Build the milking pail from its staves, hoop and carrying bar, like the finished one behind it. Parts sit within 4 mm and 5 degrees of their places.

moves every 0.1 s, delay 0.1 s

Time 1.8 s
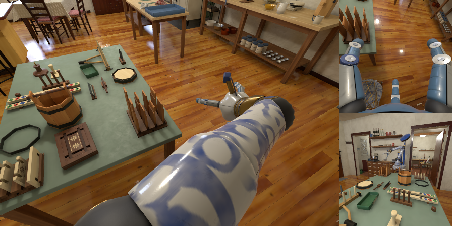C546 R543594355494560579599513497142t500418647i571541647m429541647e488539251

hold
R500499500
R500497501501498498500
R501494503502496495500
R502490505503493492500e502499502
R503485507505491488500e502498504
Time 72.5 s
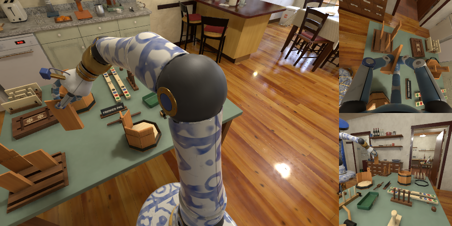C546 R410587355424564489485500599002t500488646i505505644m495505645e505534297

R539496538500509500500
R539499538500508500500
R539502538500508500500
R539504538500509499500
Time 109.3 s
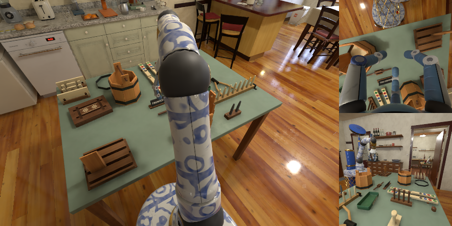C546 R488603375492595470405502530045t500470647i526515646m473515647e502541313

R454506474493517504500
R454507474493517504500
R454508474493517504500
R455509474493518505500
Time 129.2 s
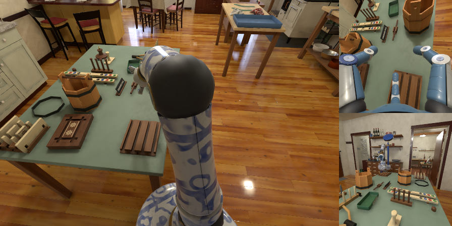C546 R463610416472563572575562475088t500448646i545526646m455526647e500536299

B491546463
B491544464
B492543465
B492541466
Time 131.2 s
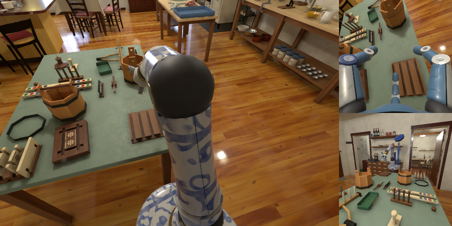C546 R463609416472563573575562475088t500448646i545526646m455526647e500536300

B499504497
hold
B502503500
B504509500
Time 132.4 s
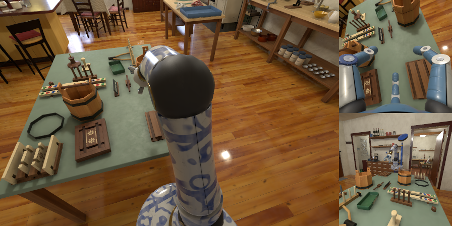C546 R463610416472563572575562475088t500448646i545526646m455526647e500536299

B526557505
B527560505
B528563505
B529565505
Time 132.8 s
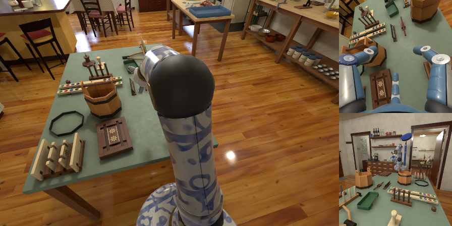C546 R463610416472563572575562475088t500448646i545526646m455526647e504536299

B530566506
B530567506
B530567505
B530567505
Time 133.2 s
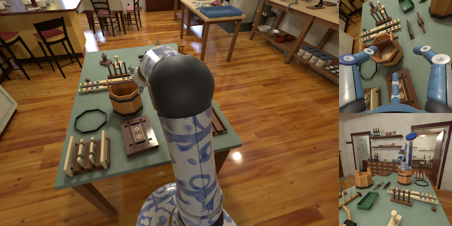C546 R463610416472563573575562475088t500448646i545526646m455526647e501536299

B529566505
B528564506
B527561505
B526558505
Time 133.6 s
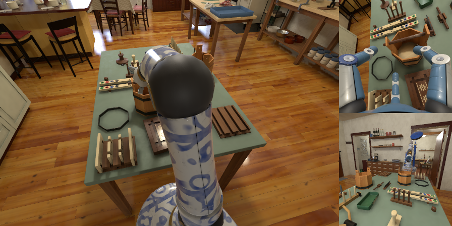C546 R463609416472563573575562475088t500448646i545526646m455526647e501536299

B525555504
B523551504
B521546504
B518541504
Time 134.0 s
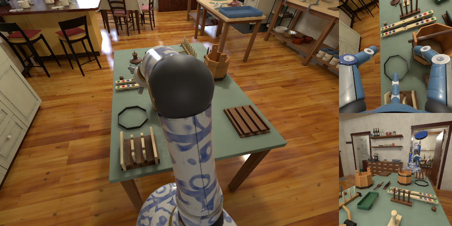C546 R463610416472563573575562475088t500448646i545526646m455526647e501536299

B516535503
B513530502
B511524502
B508518501
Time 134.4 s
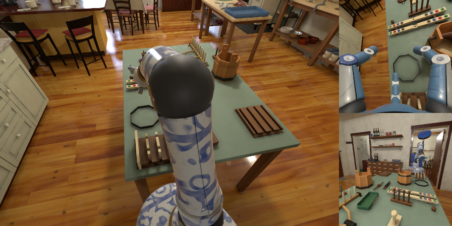C546 R463610416472563573575562475088t500448646i545526646m455526647e501536299

B505511501
hold
hold
hold
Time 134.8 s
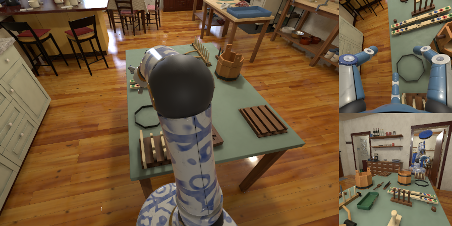C546 R463610416472563573575562475088t500448646i545526646m455526647e500536299

hold
hold
hold
R501512502498501500500
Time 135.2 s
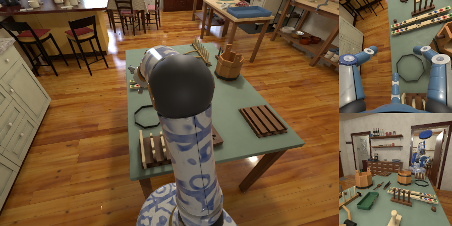C546 R463610416472563573575562475088t500448646i545526646m455526647e500536299

R501526504494501499500
R501534505487502497500
R501535505481503495500
R501535505477503493500
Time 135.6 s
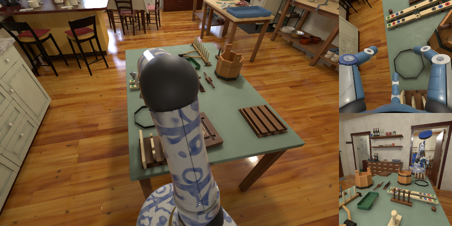C546 R464623418477576561576553463088t500448646i545526646m455526647e492540307

R502536506476503492500
R501536506476502492500
R500536505475500492500
R501536505476499491500
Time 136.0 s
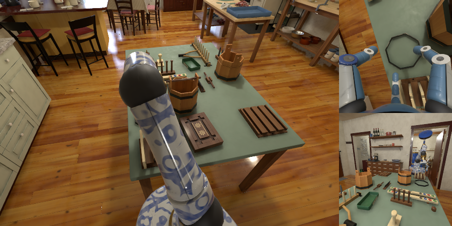C546 R464639419489595530580527446088t500448646i545526646m455526647e481555323

R501537504477498491500
R500540502482498493500
R500542502487498495500
R500537501
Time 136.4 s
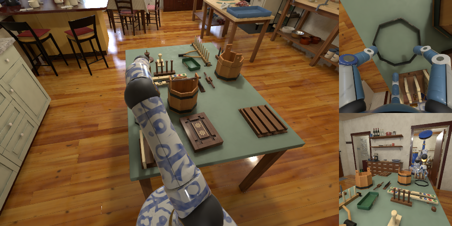C546 R465656419499600503583502444088t500448646i545526646m455526647e477575339

R500529500
R500515499500500500500
hold
hold
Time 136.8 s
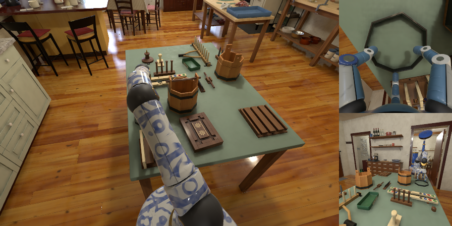C546 R465664419500600501583500444088t500448646i545526646m455526647e477579341

hold
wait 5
Rt500496500i503502500m497502500
Rt500481500i516509500m484509500
Rt500462494i534520494m466520494
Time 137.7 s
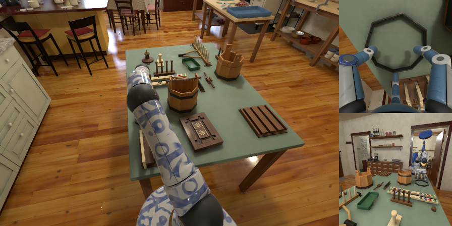C546 R465664419500600501583501444099t500442647i549528647m451529647e477579341

Rt500453484i540523487m458524485
Rt500463482i535520482m465520482
hold
Rt500491493
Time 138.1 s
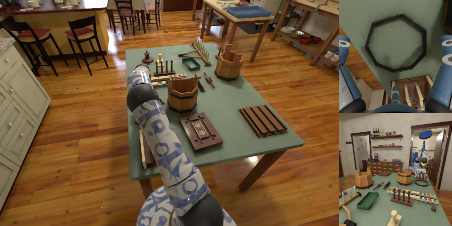C546 R465664419500600501583501444142t500396633i592553632m407553631e477579341

Rt500494494
Rt500499498
Rt500500499
R500506500
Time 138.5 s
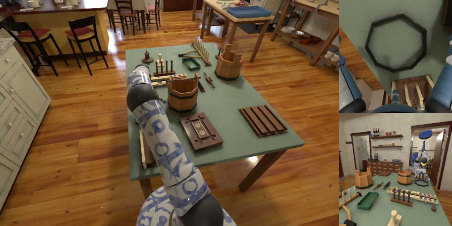C546 R465664419500600501583501444142t500391627i595555629m405555629e477579341

R502517501501500501500
R503526501
R502528500
R501525500
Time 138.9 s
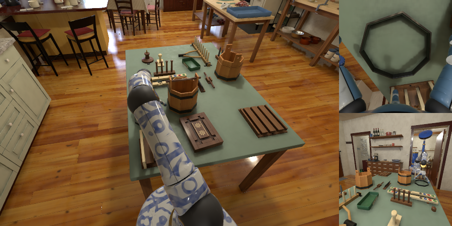C546 R465674420499600502583502444142t500391627i595555629m405555629e476582343

R500518500
R500511500
hold
hold
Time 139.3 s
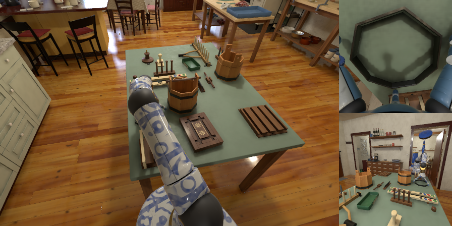C546 R466679420499600502583502444142t500391627i595555629m405555629e476585344

hold
R500500500t500506505i494497504m505497504
Rt500511509i489494507m510494507
Rt500512509i489494508m510494507
Rt500512509i489494508m510495507
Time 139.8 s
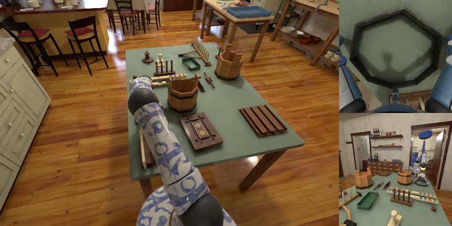C546 R466679420499600502583502444142t500399633i588551634m411551634e476585344

Rt500511508i495497504m506497504
Rt500506505i501500500m498502498
Rt500507503i485491508m516491509
Rt500518506i468481513m533480513
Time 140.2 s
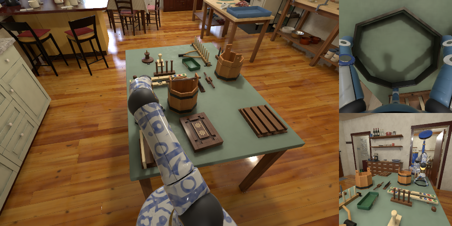C546 R465679420499600502583502444142t500405639i585550636m415550636e476585344

Rt500529508i454473513m546472513
hold
Rt500530509
hold
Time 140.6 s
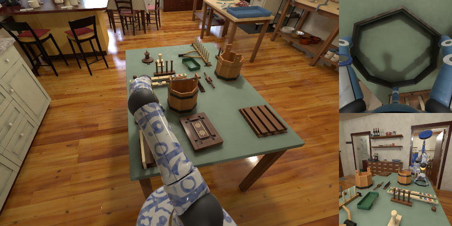C546 R466679420500600502583501444142t500406638i583547638m418548637e476585344

hold
R500490500
R500478500
R500463500502501502500
R501452499504502504500
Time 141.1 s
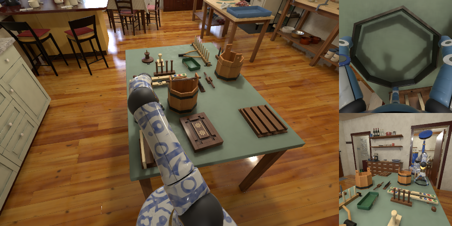C546 R465673420499600502583502444142t500405638i583547638m418548638e477580342

R501445498509505508500m542474512
R501444497514507511500
R501445494517508513500
R500446490518508513500
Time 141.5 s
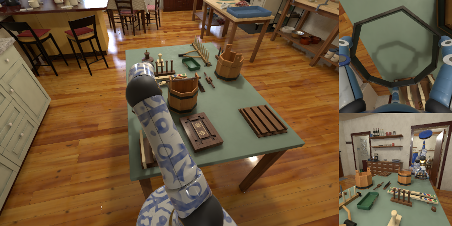C546 R465650419487597519577522440142t500405638i583547638m417547638e482559329

R499447487519508512500
R498448484520508511500
R497449481520507510500
R497449480520506509500
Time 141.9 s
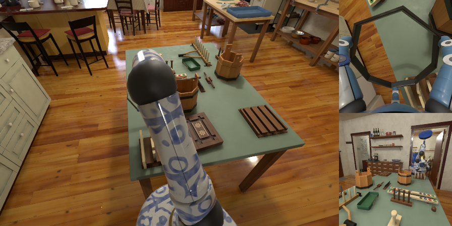C546 R465627414474584548563553443142t500405638i582547638m417547637e493540307

R496450480518505508500
R496452480516505507500
R497460483511503504500t500531510i458475512m541474512
R497470487505501502500
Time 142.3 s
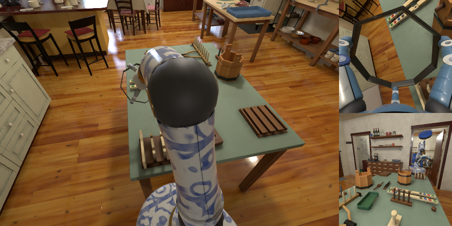C546 R463606406470565570551573455142t500405638i582547638m417547637e504533290

R498483494
hold
R500499500500500500500
hold
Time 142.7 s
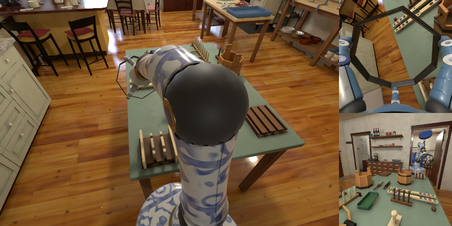C546 R462600404470563572551574456142t500405638i582547638m417547637e507532287

hold
hold
B499497500
B497493499
B494487497
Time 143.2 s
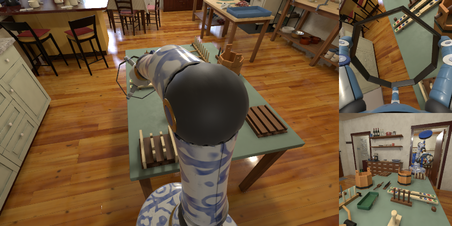C546 R462600404470563572551574456142t500405638i582547638m417547637e508532287

Rt501532510i459474511m540474512 B492482496
B490477496
B489472495
B487467494
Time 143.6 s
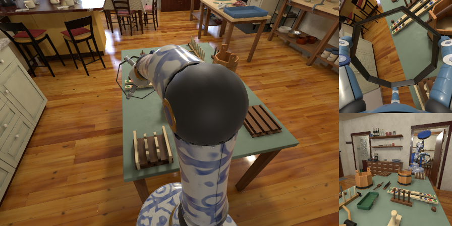C546 R462600404470563572551574456142t500405638i582547638m417547637e507532287

B485464493
B483461492
B482458492
B481455492
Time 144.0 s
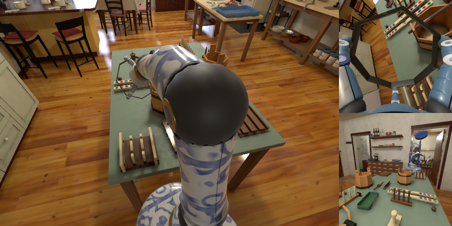C546 R462600404470563572551574456142t500405638i582547638m417547637e510532287

B480453491
B479452490
B479451490
B479451491
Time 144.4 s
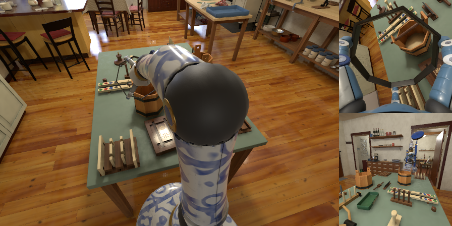C546 R462600404470563572550574456142t500405638i582547638m417547637e507532287

B480452491
B480453491
Rt501533510i460474511m539474512 B481454491
B482457492
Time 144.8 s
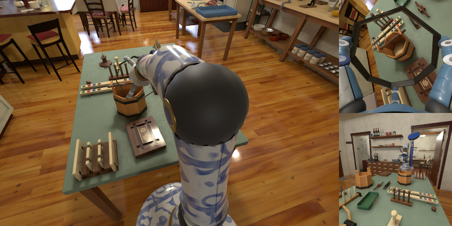C546 R462600404470563572551574456142t500405638i582547638m417547637e510532287

B483460493
B484463493
B486467493
B488471494
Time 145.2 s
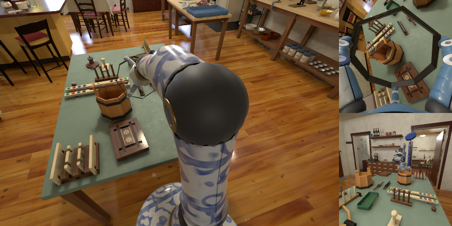C546 R462600404470563572550574456142t500405638i582547638m417547637e508532287

B490476496
B492481497
B494486497
Rt501533510i461474511 B496491498
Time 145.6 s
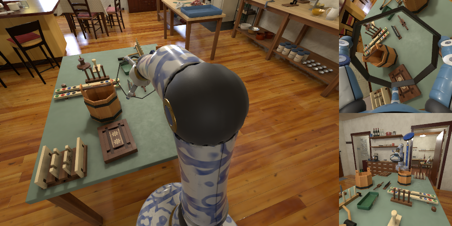C546 R462600404470563572550574456142t500405638i582547638m417547637e507532287

B498496499
B499497502
B499494505
B498489509
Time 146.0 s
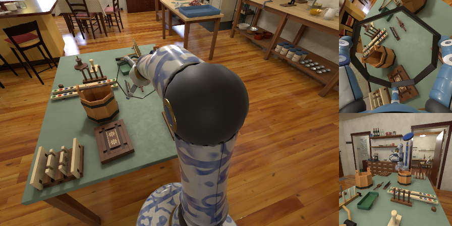C546 R462600404470563572551574456142t500405638i582547638m417547637e508532287

B496484513
B495479517
B495475520
B495471523
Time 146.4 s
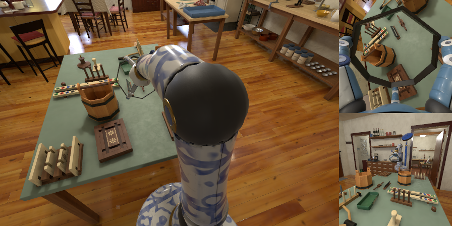C546 R462600404470563572551574456142t500405638i582547638m417547637e508532287

B494467526
Rt501534510i462473511m538473511 B492463529
B492460532
B492457535
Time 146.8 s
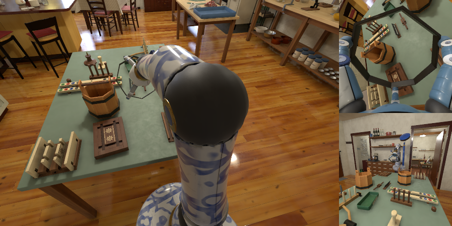C546 R462600404470563572551574456142t500405638i583547638m417547637e507532287

B491454537
B490451539
B490449541
B490447542
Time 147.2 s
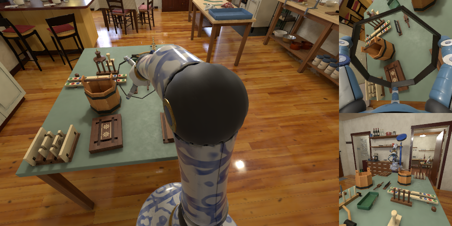C546 R462600404470563572551574456142t500405638i583547638m417547637e509532288

B490446543
B490445544
B490445544
Rt501535511m537474512 B490445544
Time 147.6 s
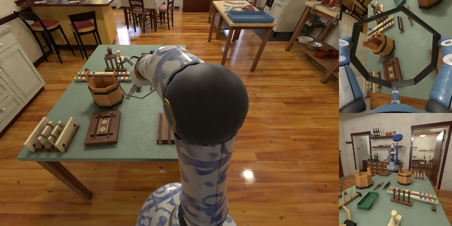C546 R462600404470563572550574456142t500405638i583547638m417547637e507532287

B490445544
B490445544
B490446543
B490448542
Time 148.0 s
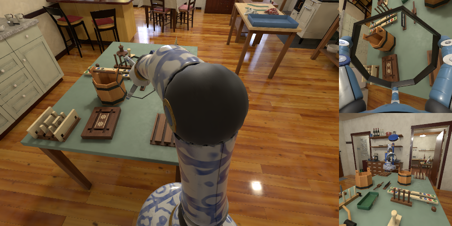C546 R462600404470563572550574456142t500405638i583546638m417547637e509532288

B491450540
B491452538
B491455536
B491458534
